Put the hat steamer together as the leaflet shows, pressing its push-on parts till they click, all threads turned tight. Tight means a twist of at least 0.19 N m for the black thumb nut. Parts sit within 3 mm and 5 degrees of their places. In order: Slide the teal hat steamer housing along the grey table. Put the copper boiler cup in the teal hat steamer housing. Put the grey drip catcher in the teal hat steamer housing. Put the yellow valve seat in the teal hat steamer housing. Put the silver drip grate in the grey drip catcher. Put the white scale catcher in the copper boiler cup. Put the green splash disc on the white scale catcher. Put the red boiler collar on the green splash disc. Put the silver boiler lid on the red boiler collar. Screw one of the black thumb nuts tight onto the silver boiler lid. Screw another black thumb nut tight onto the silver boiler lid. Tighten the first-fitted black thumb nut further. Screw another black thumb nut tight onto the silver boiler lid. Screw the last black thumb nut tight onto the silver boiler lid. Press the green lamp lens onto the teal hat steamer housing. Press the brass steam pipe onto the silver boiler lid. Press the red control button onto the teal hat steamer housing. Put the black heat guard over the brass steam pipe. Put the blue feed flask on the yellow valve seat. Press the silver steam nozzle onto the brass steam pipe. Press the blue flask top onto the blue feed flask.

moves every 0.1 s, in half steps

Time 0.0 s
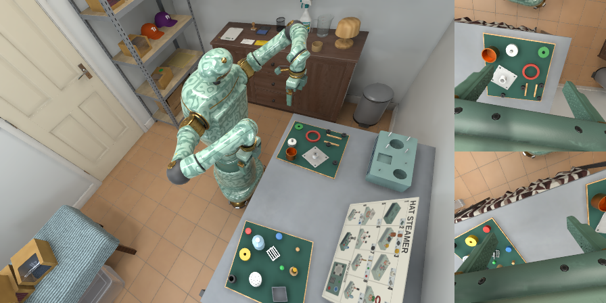C555 R486702366500600500559500581110e421665342 L546693449500600499558501581110e556651520

hold
L512500513
L531500531
R499498502 L550498552
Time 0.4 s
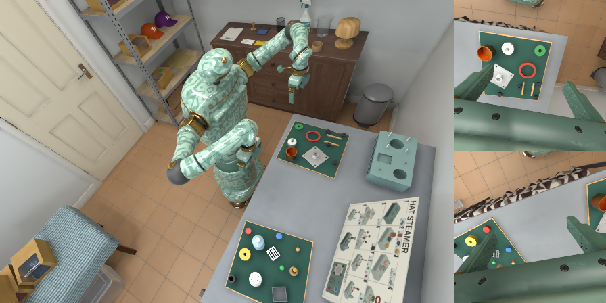C555 R486702366500600500559500581110e421665342 L551693454500600499558501581110e556652523

L565498564
L570498568
L571498571
L571498571
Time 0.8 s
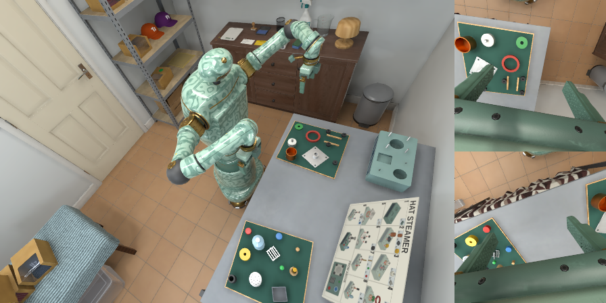C555 R486702366500600500559500581110e421665342 L566693469500600499558501581110e556657536

L571498571
L572500569
L570500568
L572498569
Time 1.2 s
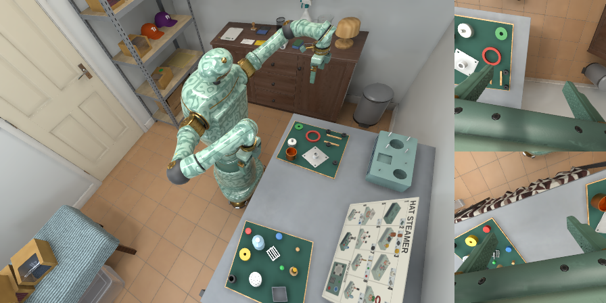C555 R486702366500600500559500581110e421665342 L582693484500600499558501581110e555663546

L573498572
L571500571e492506520
L571498571
L572496569
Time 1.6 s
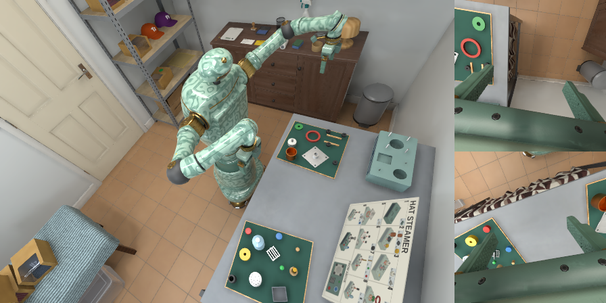C555 R486702366500600500559500581110e421665342 L598693500500600499558501581110e554665550

L570498568
L561498558
L545500544
L527498525
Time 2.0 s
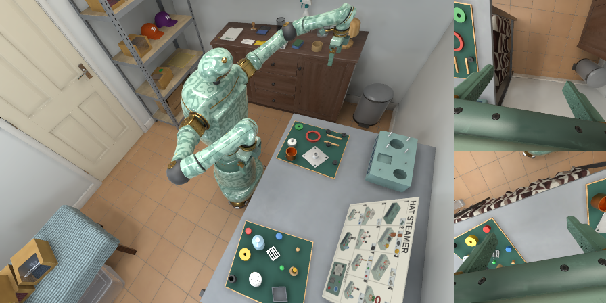C555 R486702366500600500559500581110e421665342 L609693511500600499558501582110e555666549

hold
hold
hold
hold
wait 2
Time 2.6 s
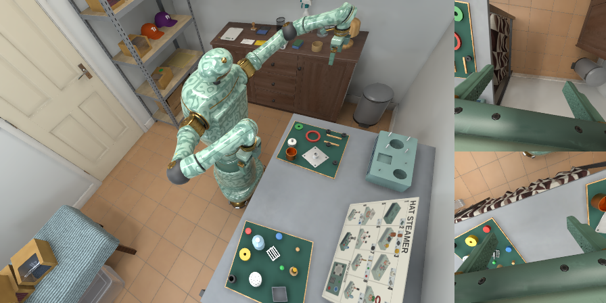C555 R486702366500600500559500581110e421665343 L610693511500600499558501582110e555666549

hold
B500500499
L500498500 B499502494
B499507485
B498511474
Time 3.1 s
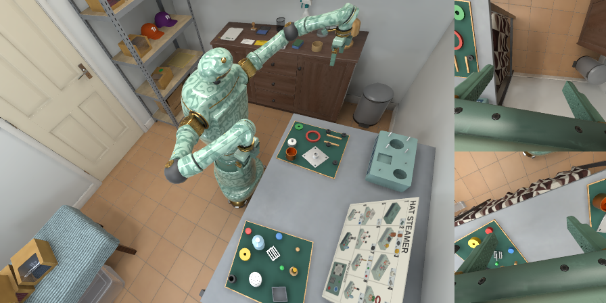C555 R483702366500600500561500579110e418665344 L612693507500600499560500580110e557666547

B497515464
B496519455
L497498501 B496523447
B496525440
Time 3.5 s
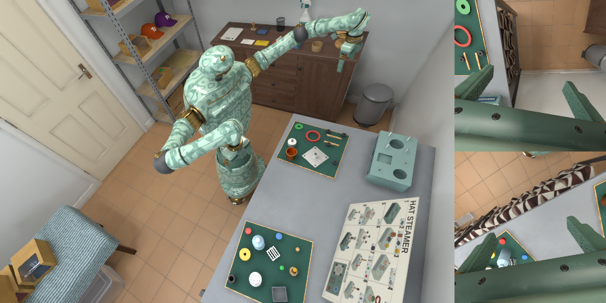C555 R471702369500600500572500569110e405665355 L618693490500600499571500570110e569666539

B495528433
B495530428
B495532425
B495533422
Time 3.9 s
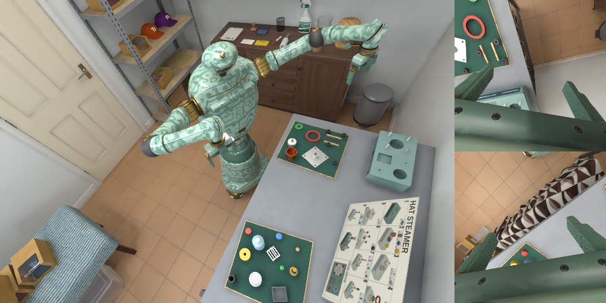C555 R453702377500600500586500551110e386665377 L624693462500600499585500552110e586666521

B495533420
B495533421
B495532424
B495531427
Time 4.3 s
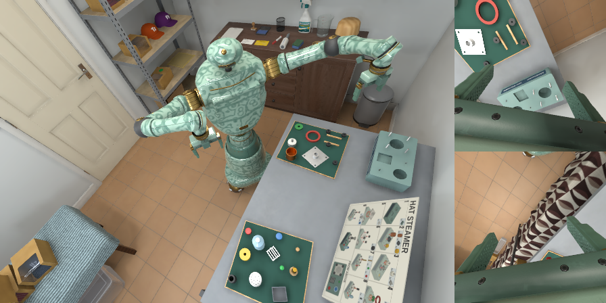C555 R437702389500600500596500529110e371665406 L622693431500600499595501531110e600666497

B495529431
B496527437
B496524443
B496521451
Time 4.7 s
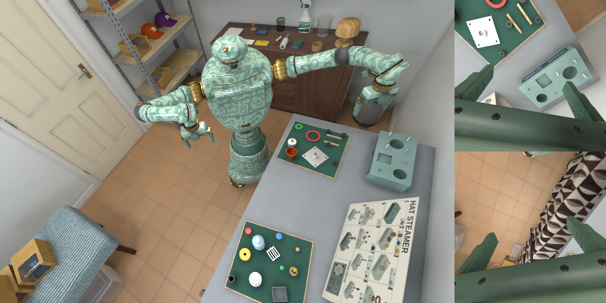C555 R426702401500600500599500511110e364665431 L617693408500600499599501512110e606666476

B497517460
B498513469
B498508479
B499504489
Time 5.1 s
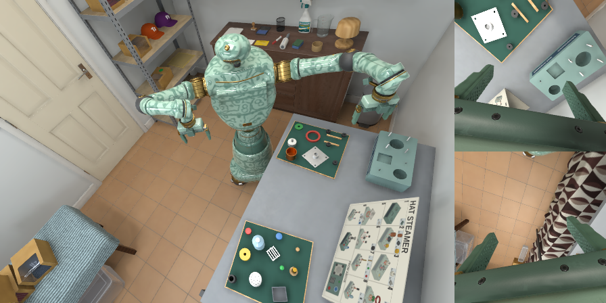C555 R422702407500600500600500503110e363665444 L612693398499600499600501504110e608666465

hold
hold
L503504499500502500489
L516524498500510500500
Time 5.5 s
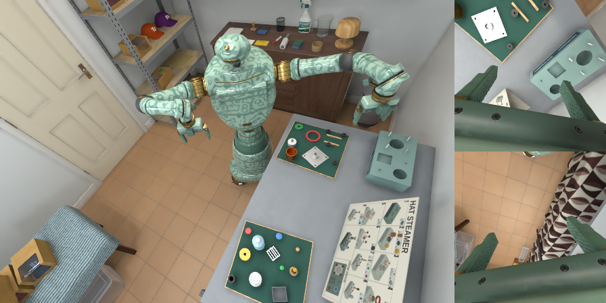C555 R422702407500600500600500503110e363665445 L613694397500600499600500502099e608667464

L533548493500518500481
L547568489500526500500
L555578487500532500486
L555580487500532500500
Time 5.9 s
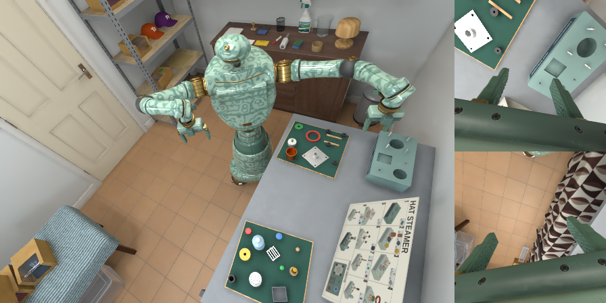C555 R422702407500600500600500503110e363665445 L623709395499600500598501482066e610675462

L555580487500530500485
L556582488498530499500
L557584486498528499485
L553584486499528497500
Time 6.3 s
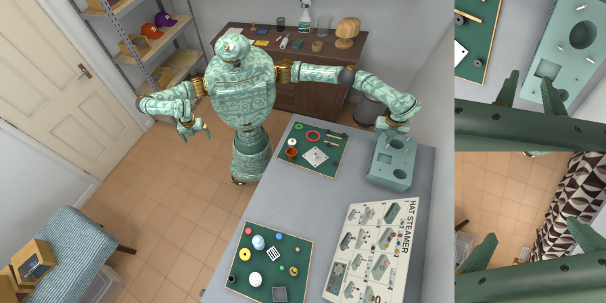C555 R422702407500600500600500503110e363665445 L636728392499600500592501461036e609683458

L546582488499526497500
L529568492499516497500
L512550496
L503526499498502499500
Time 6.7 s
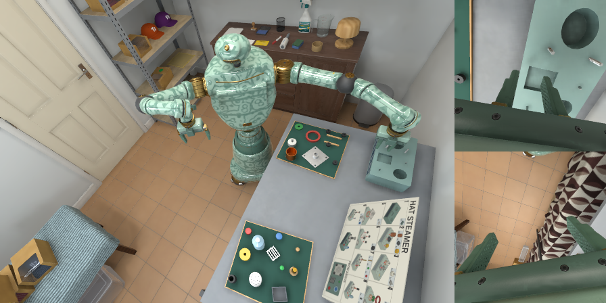C555 R422702407500600500600500503110e363665445 L641741390500600500588500452036e607689454

hold
hold
hold
hold
L490516494500500500497
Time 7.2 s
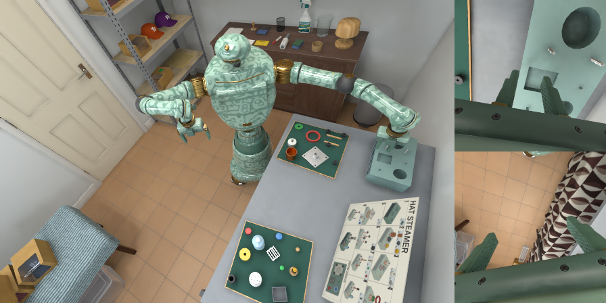C555 R422702407500600500600500503110e363665445 L641741390500600500587500451036e607690454

L477536487499500502495
L476544484
L482540486
L488530493
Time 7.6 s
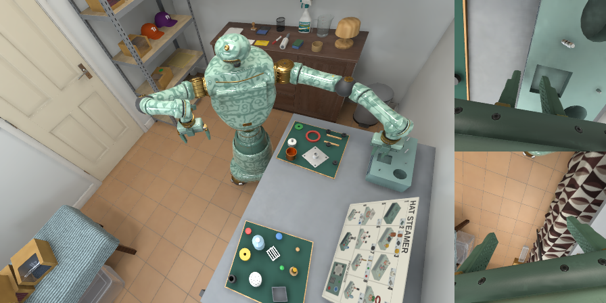C555 R422702407500600500600500503110e363665445 L636750387500600500587500451031e606693453

L496520499
hold
hold
hold
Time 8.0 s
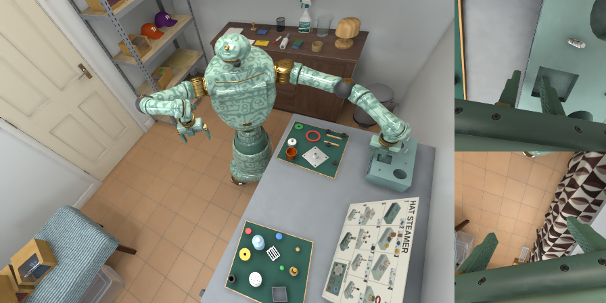C555 R422702407500600500600500503110e363665445 L636753387499600500587500451031e606695452

L499498502500500500469
hold
hold
hold
L490500498
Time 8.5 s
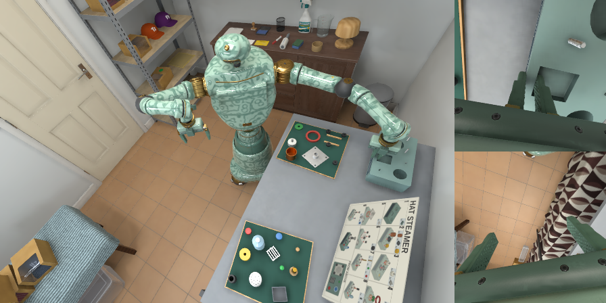C555 R422702407500600500600500503110e363665445 L636753387499600500587500451015e606695453

L472500493e503492508
L454500491
L439498487499500502500
L427498482
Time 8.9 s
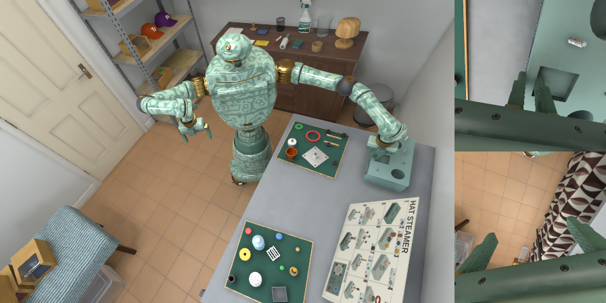C555 R423701407500600500600500503110e363665444 L633753387502600500588499452015e607693455

L424496479
L426494480
L424492479
L423492476
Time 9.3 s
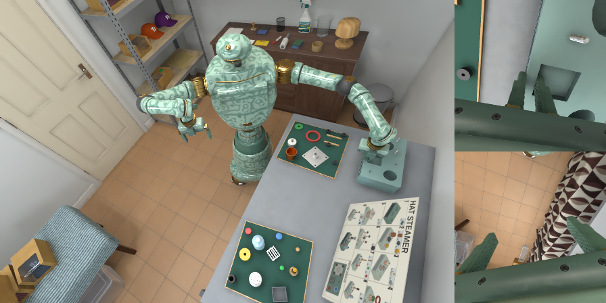C555 R423701407500600500600500503110e363665444 L623753385502600501588498453015e607693455

L423492476496506505500
L425492477496508505500
L429492479
L439492480
